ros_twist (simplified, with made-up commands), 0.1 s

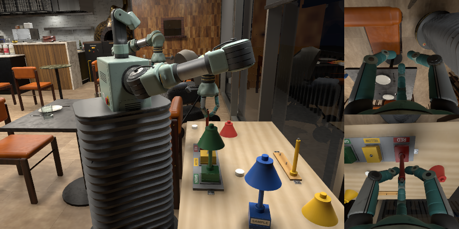R 352 -201 193, 0 0 -100, 88 47 0, 13, tips 0 -14 147, 14 8 147, -12 7 147. L 354 379 288, 0 0 -100, -2 -100 0, 29, tips 0 23 146, 20 -11 146, -19 -11 146. Base. Camera -249 -1108 559, 40 86 -32, 90 -43 -3

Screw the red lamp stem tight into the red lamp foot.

right_twist: {linear: {x: 0.000, y: 0.000, z: 0.000}, angular: {x: 0.00, y: 0.00, z: 0.00}}
right_gripper: {position: 0.009}
right_thumb: {thumb_x: 0.000, thumb_y: -0.022, thumb_z: -0.003}
right_index: {index_x: 0.000, index_y: 0.000, index_z: 0.000}
right_middle: {middle_x: 0.000, middle_y: 0.000, middle_z: 0.000}
left_twist: {linear: {x: 0.000, y: 0.000, z: 0.000}, angular: {x: 0.00, y: 0.00, z: 0.00}}
left_gripper: {position: 0.029}
left_thumb: {thumb_x: 0.000, thumb_y: 0.000, thumb_z: 0.000}
left_index: {index_x: 0.000, index_y: 0.000, index_z: 0.000}
left_middle: {middle_x: 0.000, middle_y: 0.000, middle_z: 0.000}
cmd_vel: {linear: {x: 0.000, y: 0.000}, angular: {z: 0.00}}
